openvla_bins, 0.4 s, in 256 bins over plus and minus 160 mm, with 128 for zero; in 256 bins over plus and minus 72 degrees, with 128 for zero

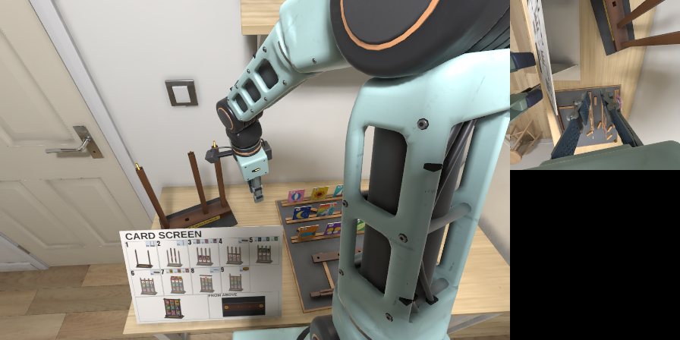R 3 59 681, 11 61 78, -35 -72 61, 25. Base. Camera 829, 0 -69 -72

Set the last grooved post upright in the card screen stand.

195 163 137 122 117 143 47 128 128 128
